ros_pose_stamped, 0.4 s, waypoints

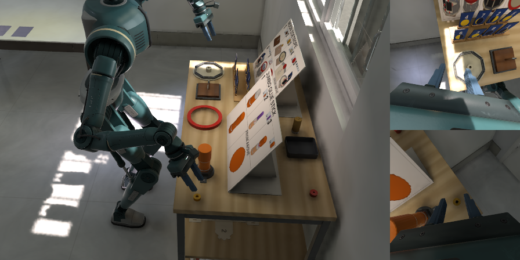R 386 -571 88, 50 -20 -84, -38 -93 0, 42. L 412 315 159, 43 -17 -89, -38 -93 -1, 46. Base. Camera 413 -1415 1087, -3 74 -67, 100 6 2
right_pose: {position: {x: 0.3864, y: -0.5713, z: 0.0881}, orientation: {x: 0.942, y: -0.186, z: 0.274, w: 0.054}}
right_gripper: {position: 0.0423}
left_pose: {position: {x: 0.4116, y: 0.3152, z: 0.1586}, orientation: {x: 0.954, y: -0.187, z: 0.231, w: 0.042}}
left_gripper: {position: 0.0461}
base: {forward: 0.0000, left: 0.0000, turn_left: 0.000}

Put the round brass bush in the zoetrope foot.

right_pose: {position: {x: 0.3887, y: -0.5689, z: 0.0168}, orientation: {x: 0.941, y: -0.190, z: 0.274, w: 0.056}}
left_pose: {position: {x: 0.4116, y: 0.3152, z: 0.1585}, orientation: {x: 0.954, y: -0.187, z: 0.232, w: 0.041}}
base: {forward: -0.0002, left: -0.0002, turn_left: 0.000}
